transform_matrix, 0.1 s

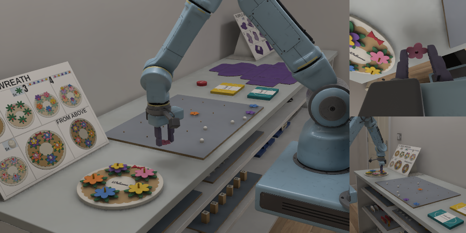R 484 178 77, -1 0 -100, -32 -95 0, 34. Base. Camera -142 1138 563, 48 -81 -34, -86 -51 -3
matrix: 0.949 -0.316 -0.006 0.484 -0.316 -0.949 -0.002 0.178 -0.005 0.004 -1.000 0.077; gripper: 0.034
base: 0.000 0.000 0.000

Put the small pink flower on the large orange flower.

matrix: 0.957 -0.291 -0.006 0.505 -0.291 -0.957 -0.002 0.226 -0.005 0.004 -1.000 0.077; gripper: 0.000
